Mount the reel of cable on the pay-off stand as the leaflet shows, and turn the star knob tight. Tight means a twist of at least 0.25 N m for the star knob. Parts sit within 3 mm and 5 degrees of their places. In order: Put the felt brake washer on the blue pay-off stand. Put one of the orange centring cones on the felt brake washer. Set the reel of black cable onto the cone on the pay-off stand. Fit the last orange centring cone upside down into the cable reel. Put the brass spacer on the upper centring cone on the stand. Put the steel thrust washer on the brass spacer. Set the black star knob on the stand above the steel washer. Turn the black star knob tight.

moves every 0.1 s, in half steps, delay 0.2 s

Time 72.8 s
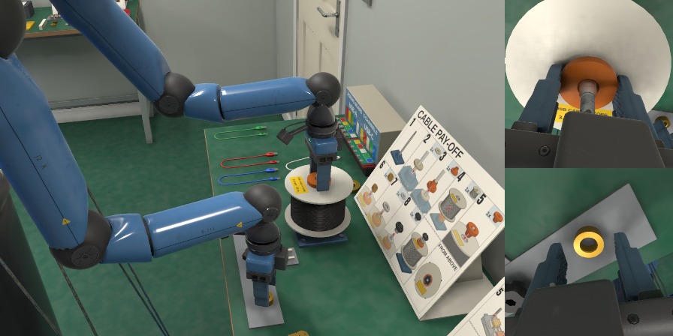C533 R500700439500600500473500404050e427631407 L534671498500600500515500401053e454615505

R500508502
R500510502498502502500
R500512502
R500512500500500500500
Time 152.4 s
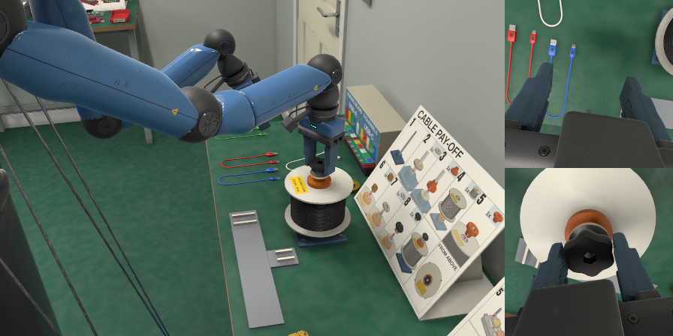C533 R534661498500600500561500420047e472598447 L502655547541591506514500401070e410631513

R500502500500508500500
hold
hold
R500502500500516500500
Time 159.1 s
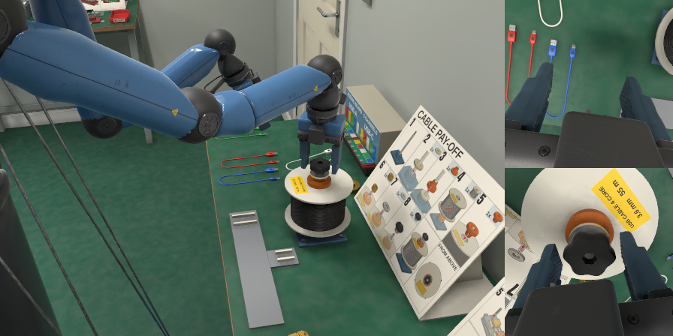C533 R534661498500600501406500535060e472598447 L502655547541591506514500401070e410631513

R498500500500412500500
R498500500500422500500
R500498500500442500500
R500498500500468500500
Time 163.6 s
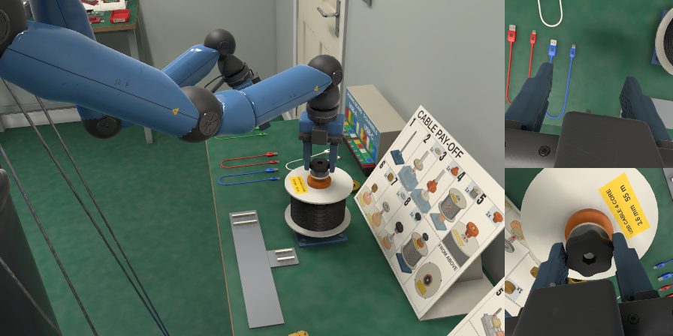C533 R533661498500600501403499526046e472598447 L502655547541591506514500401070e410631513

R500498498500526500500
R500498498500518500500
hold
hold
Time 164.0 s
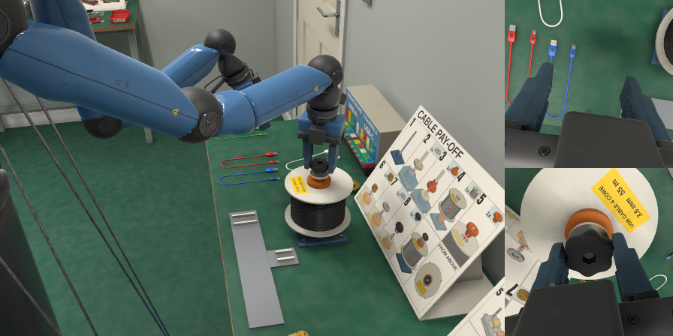C533 R534661498500600501408500540046e472598447 L502655547541591506514500401070e410631513

R498498498500514500500
R498496498500526500500
R498496498500530500500
R498496498500528500500
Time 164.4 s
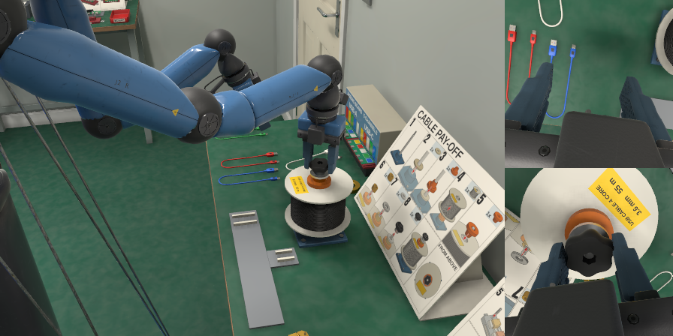C533 R534661498500600501412500548046e472599447 L502655547541591506514500401070e410631513

R498496498500518500500
hold
hold
R498496498500504500524
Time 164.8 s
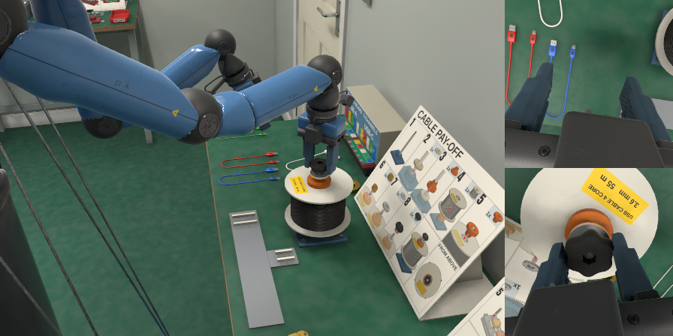C533 R534661498500600501418500558046e471599447 L502655547541591506514500401070e410631513

hold
hold
hold
hold
hold
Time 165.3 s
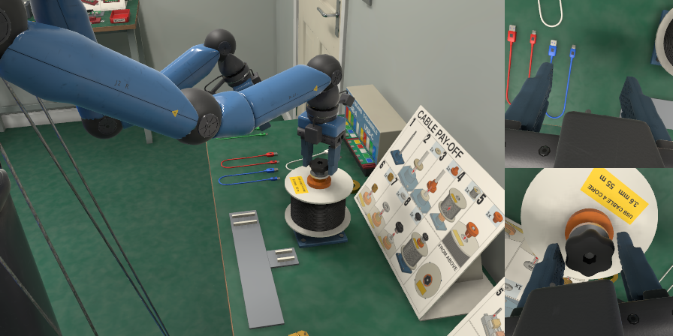C533 R533661498500600501419500559069e471599447 L502655547541591506514500401070e410631513

hold
hold
hold
hold
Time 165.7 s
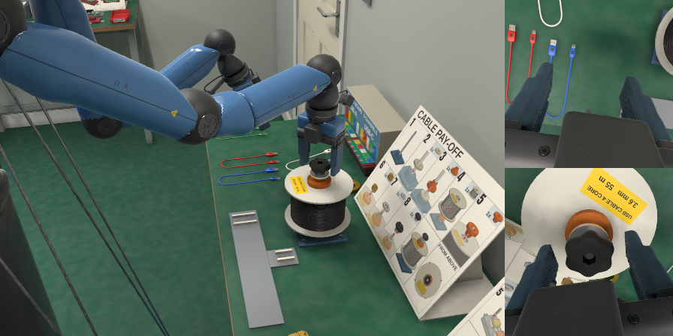C533 R533661498500600501419500559070e471599447 L502655547541591506514500401070e410631513

R498492500
R500484502
R500478502
R500470500
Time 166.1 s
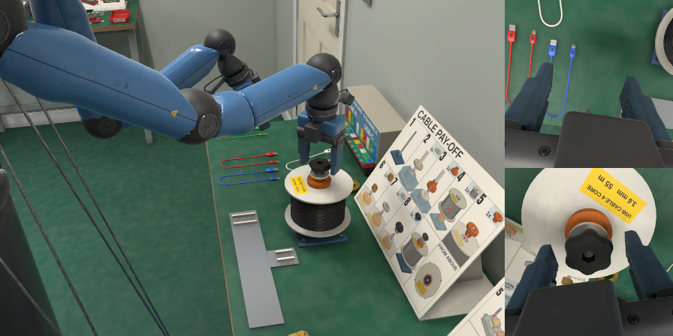C533 R533659498500600501419500559070e471599447 L502655547541591506514500401070e410631513

R500466500
R500466498
R498472498
R498482498
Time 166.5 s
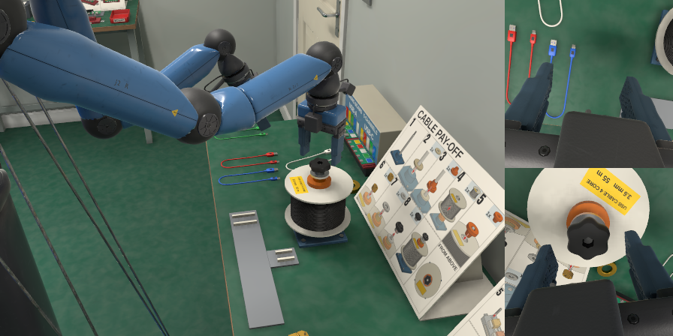C533 R533652498500600501419500559070e472599447 L502655547541591506514500401070e410631513

R495490497500498500500
R492496493502496498500
R487498486503494495500
R480498482502492491500
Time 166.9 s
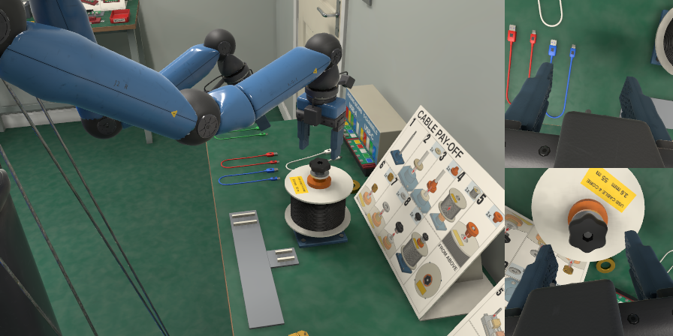C533 R532650497501600501419500558070e470600446 L502655547541591506514500401070e410631513

R475500477504490489500
R470502474506488489500
R467502468507488486500
R464500465507486486500
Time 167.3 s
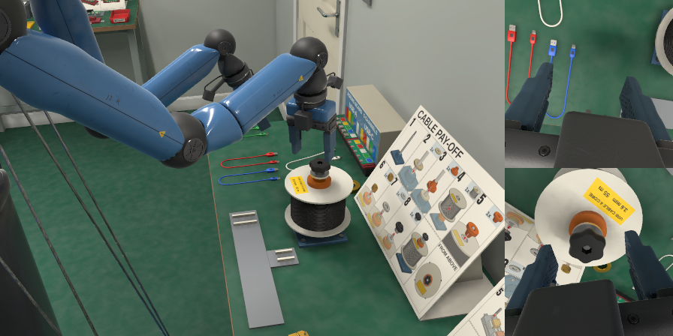C533 R527650493509599505415505552070e462610440 L502655547541591506514500401070e410631513

R461500461507484484500
R461498459509484484500
R459498462509484484500
R459498462509484484500
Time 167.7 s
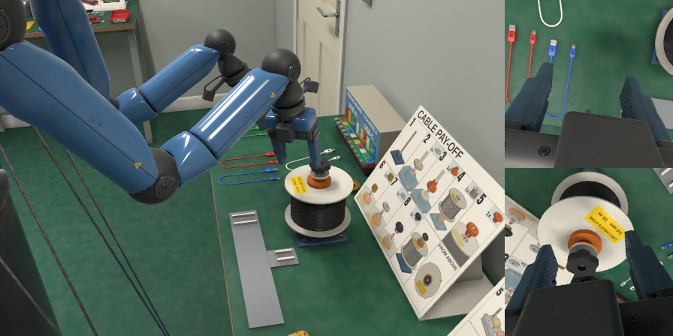C533 R519650484520597513410513542070e450621429 L502655547541591506514500401070e410631513

R462498463507484484500
R464498467507484484500
R467496470507486486500
R468496472506488489500
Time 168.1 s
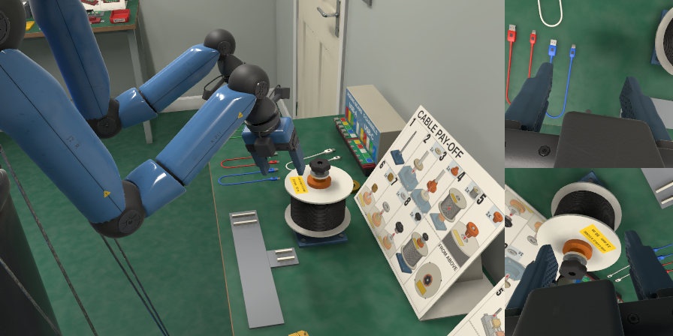C533 R510649476530593522408522532070e436628418 L502655547541591506514500401070e410631513

R472496475504490491500
R477498480504492491500
R485498485503494493500
R492500489501496496500
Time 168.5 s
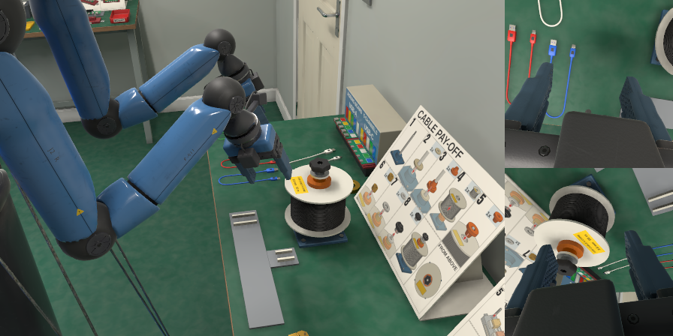C533 R504648471535589528408529526070e427631410 L502655547541591506514500401070e410631513

R497500495
hold
hold
hold
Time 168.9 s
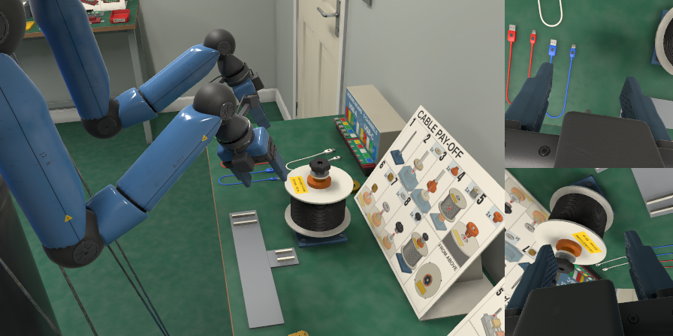C533 R503648469537588529408530524070e424631408 L502655547541591506514500401070e410631513

hold
R500500500
hold
hold
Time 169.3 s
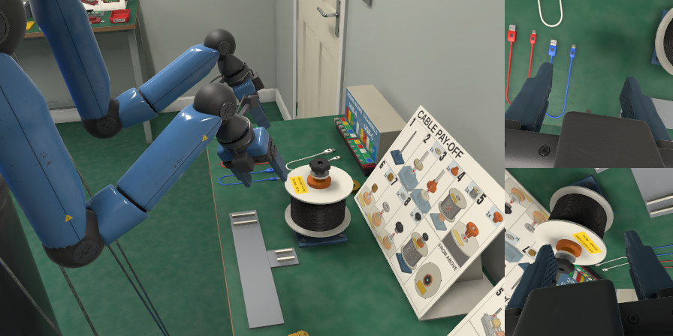C533 R503648470537588529408530524070e424631408 L502655547541591506514500401070e410631513

R500500500
hold
hold
hold
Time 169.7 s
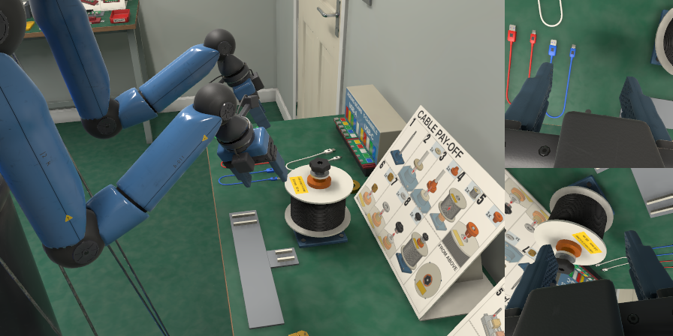C533 R503648470537588529408530524070e425631408 L502655547541591506514500401070e410631513

done
